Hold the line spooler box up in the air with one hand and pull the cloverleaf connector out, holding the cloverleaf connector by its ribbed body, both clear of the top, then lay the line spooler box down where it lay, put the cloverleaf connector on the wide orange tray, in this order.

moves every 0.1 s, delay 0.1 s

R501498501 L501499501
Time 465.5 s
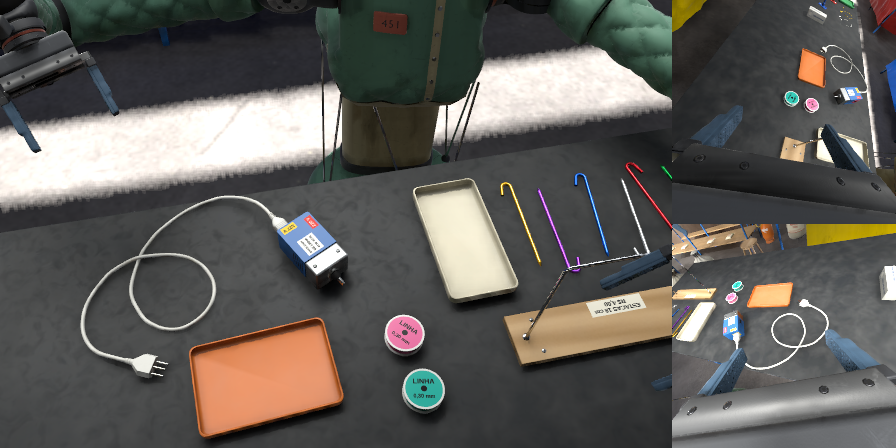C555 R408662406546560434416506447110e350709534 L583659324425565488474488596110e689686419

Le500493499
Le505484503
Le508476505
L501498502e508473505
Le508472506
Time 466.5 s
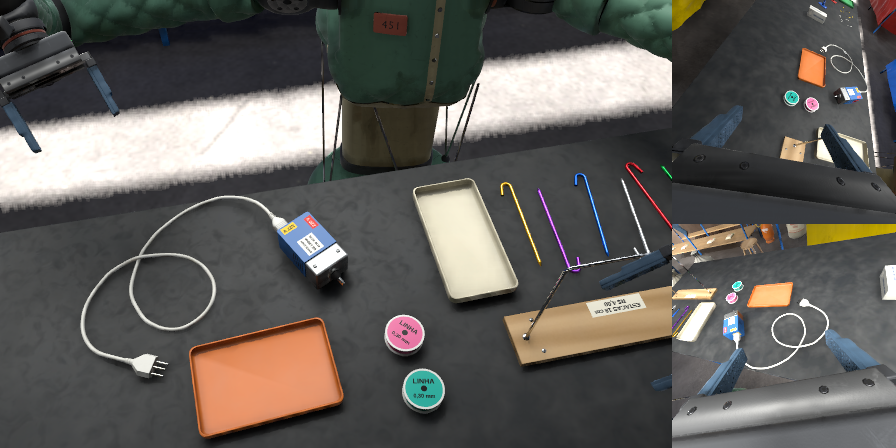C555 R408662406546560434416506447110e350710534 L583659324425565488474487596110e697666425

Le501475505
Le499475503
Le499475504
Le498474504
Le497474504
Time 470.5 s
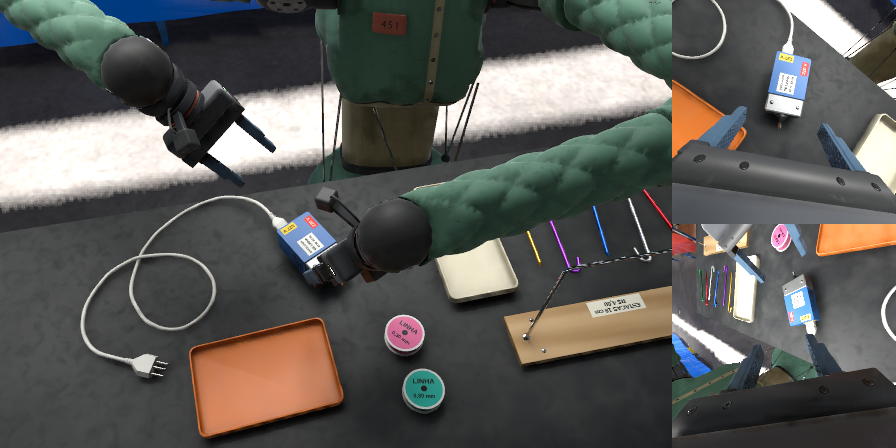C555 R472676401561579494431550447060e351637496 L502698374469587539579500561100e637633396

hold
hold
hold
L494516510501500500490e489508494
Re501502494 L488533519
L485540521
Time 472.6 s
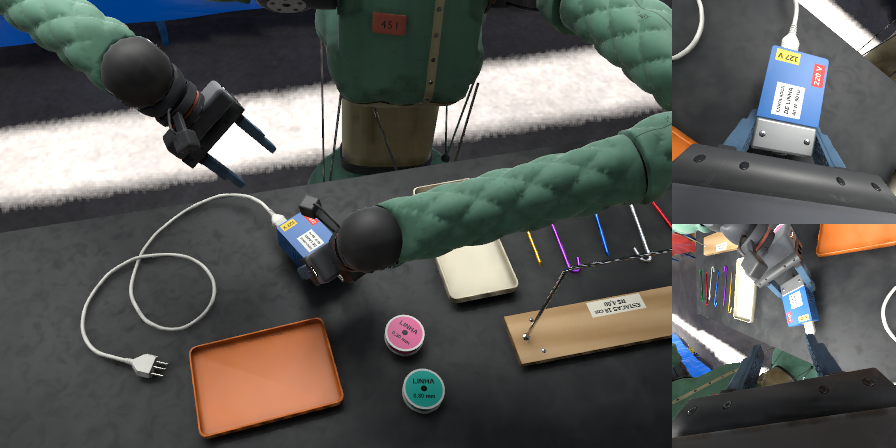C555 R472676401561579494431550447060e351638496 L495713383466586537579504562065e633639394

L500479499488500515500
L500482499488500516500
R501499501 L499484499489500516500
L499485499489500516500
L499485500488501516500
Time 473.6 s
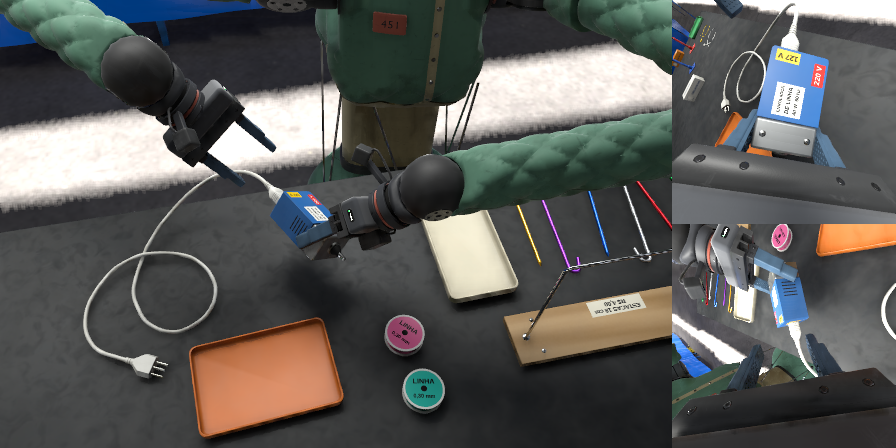C555 R472676401561579494431550447060e351638496 L493697382424565504559566546065e657641402

L500483501487500516500
L500484502488501515500
L501489502493500510500
hold
L500498502500500501500
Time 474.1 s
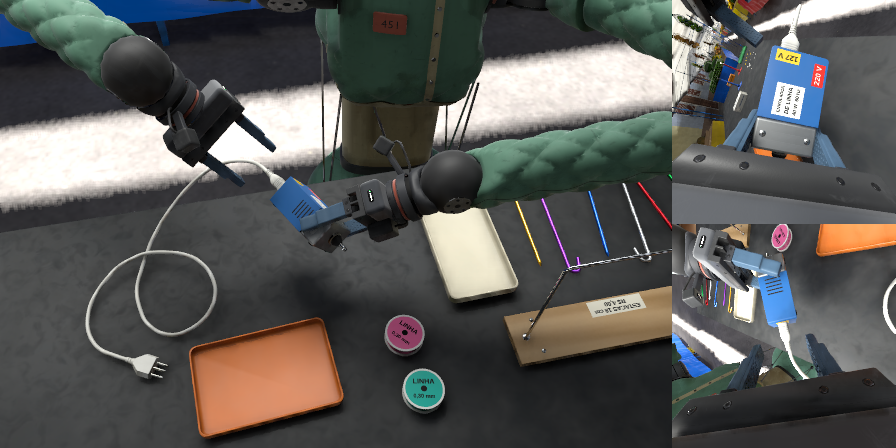C555 R472676401561579494431550447060e351638496 L493690381411545494541585531065e665643405

L500498501
hold
hold
hold
hold
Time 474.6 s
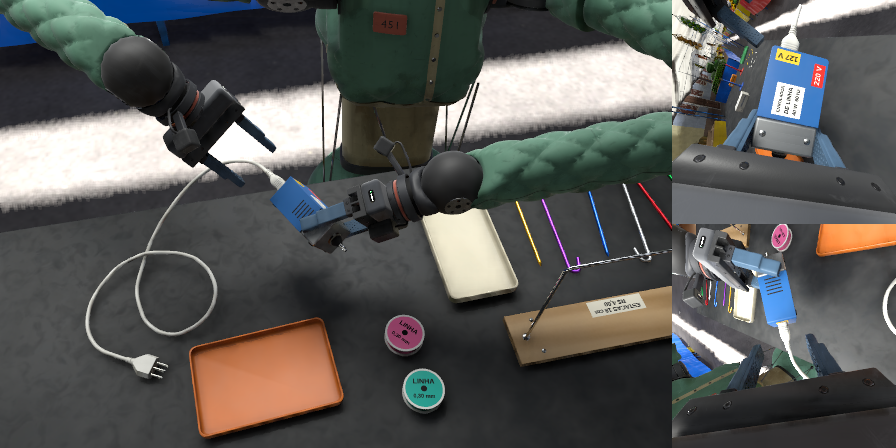C555 R472676401561579494431550447060e351638496 L493690381410544494540586531065e665644405

L500497503
hold
hold
hold
R510509500501500499485
R517519500501499499500
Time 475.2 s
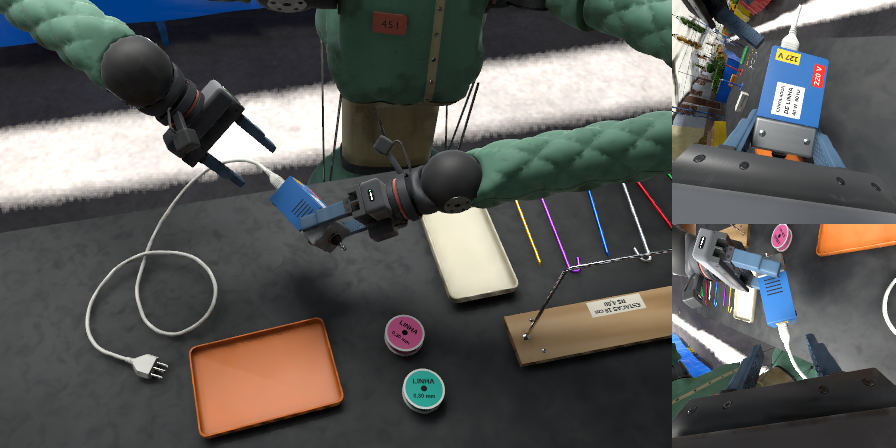C555 R472676401562579494431550447060e351638496 L492690381410544494540586531065e664643405

R519523500 L501498502
R516518501
R513513501
R510509501
R506505501
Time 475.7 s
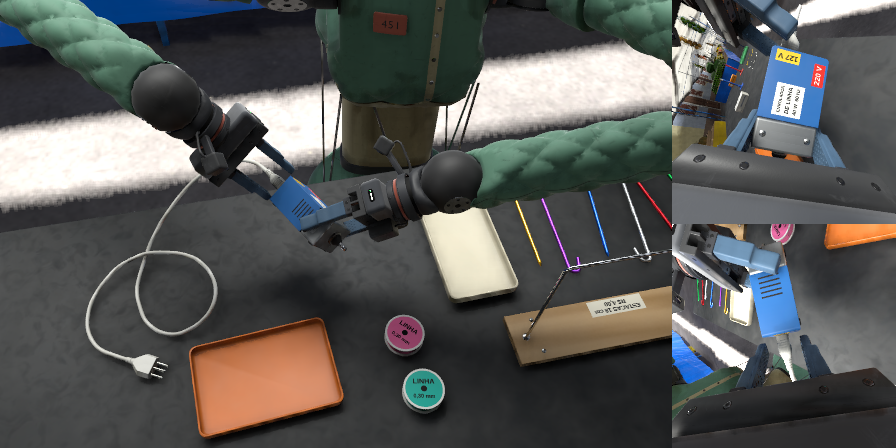C555 R480686400562578495432551447045e354634490 L492690381410544494540586531065e664643405

hold
hold
R500498501500500500460
R501498501500500500460
R501498501500500500460
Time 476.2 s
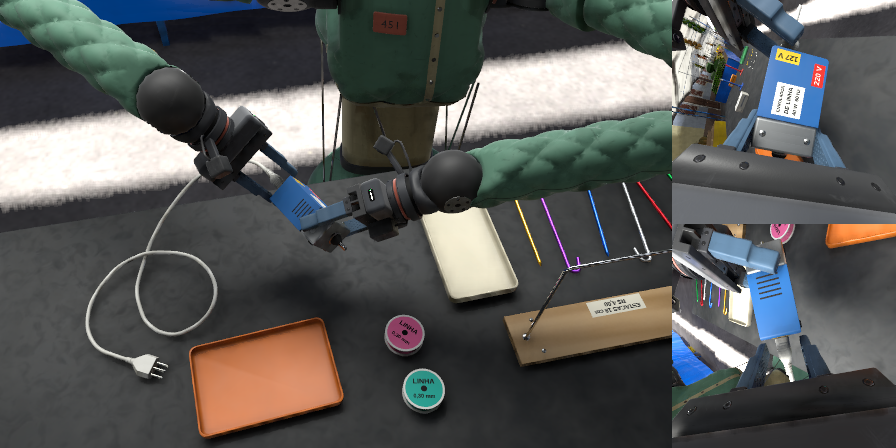C555 R480687400562578495432551447032e354634489 L492690381410544494540586531065e664643405

R501498501500500500479
hold
L500498502500500501500
R501499502
R499499504
R496498508
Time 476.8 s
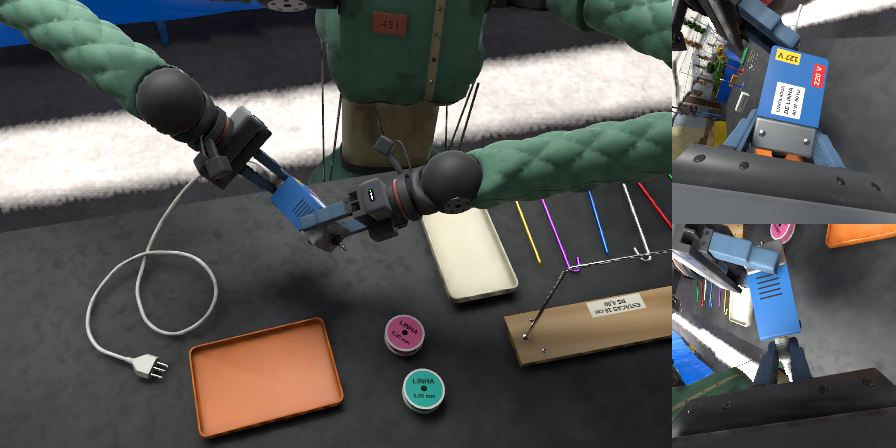C555 R480687400562578496432551447016e354634489 L492690381410544494540586531065e664644405

R492498512
R489498516
R486498520
R485498521
R490498514
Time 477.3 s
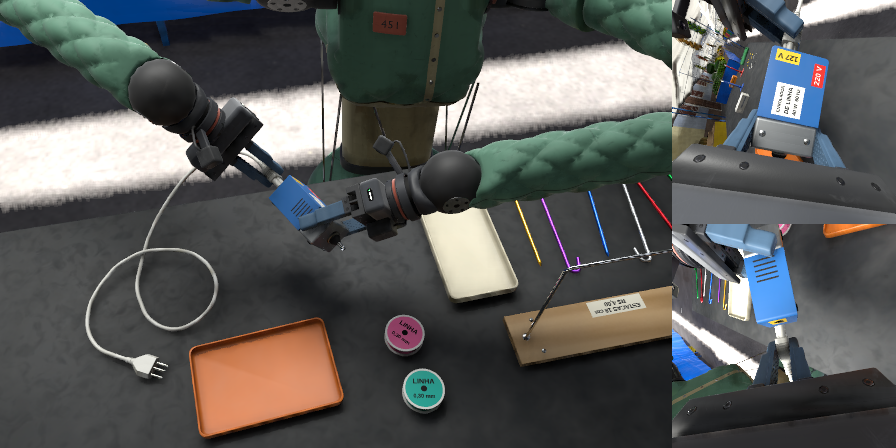C555 R476687406563578495432551447016e351640496 L492690382410544494540586531065e664644405

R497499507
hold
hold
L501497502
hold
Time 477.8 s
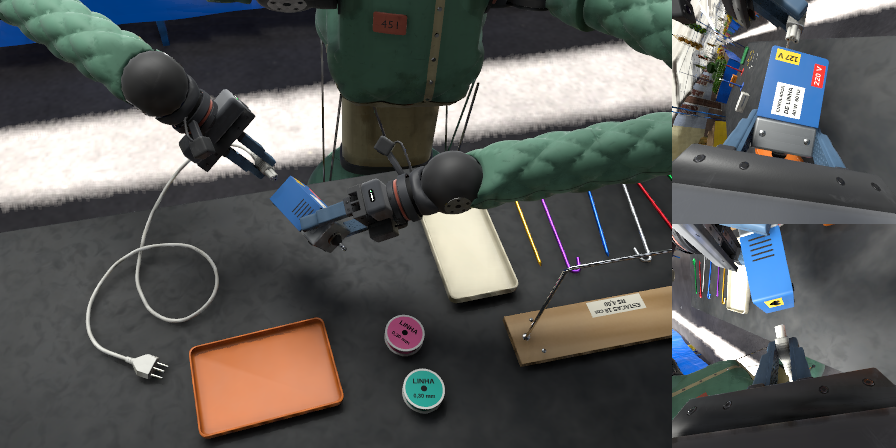C555 R474687409562578496432551447016e349644499 L492690381410544494540586531065e665644405

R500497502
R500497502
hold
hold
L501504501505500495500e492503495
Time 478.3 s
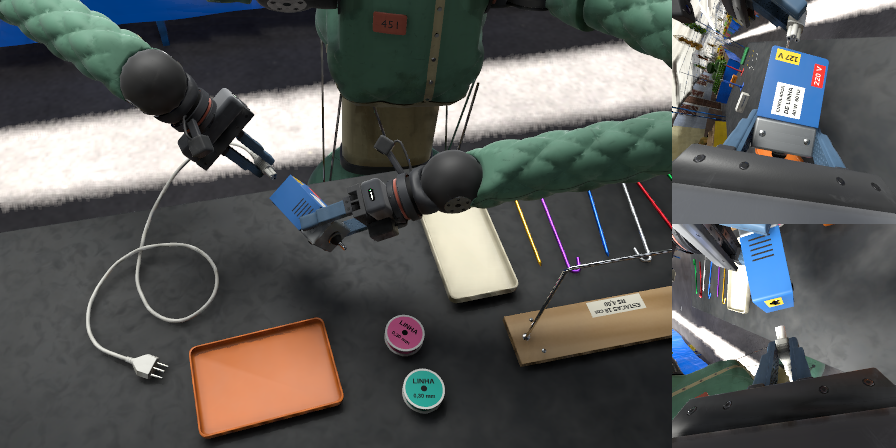C555 R473687410563578495432551447016e349645500 L492690382410544494540586531065e665644405

Re500501496 L501510502510500489500e487502492
L501513503513500485500e482503490
L502513502513500485500e481503490
L502512502513500485500e480501490
L502511503512500486500e479500490
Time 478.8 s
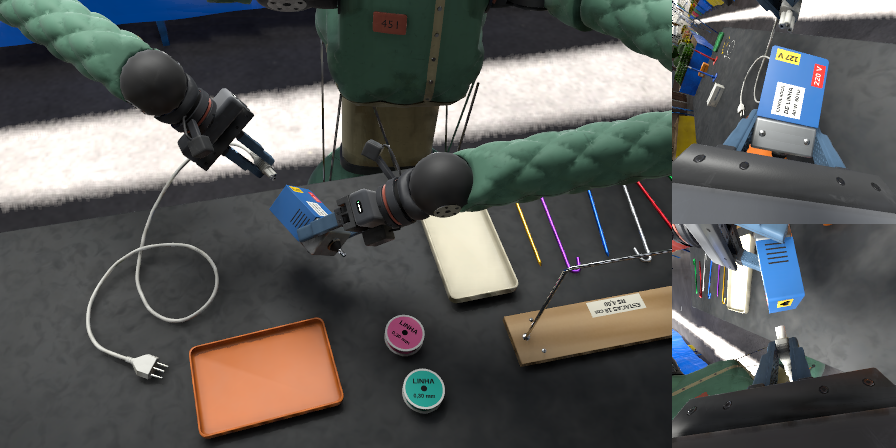C555 R473687410563578496432551447016e349646500 L493696382420560502555571543065e659642403

R501498502 L503511503512500485500e479499490
L503511502512500485500e475499489
L503511502512500485500e474499489
L502511502512500485500
L503511502513500485500
